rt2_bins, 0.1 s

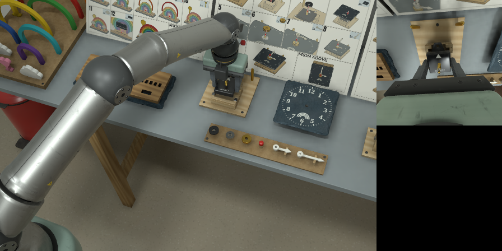R 666 -272 69, 0 0 -100, 3 -100 0, 55. Camera -97 -570 1150, 47 27 -84, 37 -93 -9

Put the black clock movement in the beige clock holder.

0 128 128 127 128 128 127 151
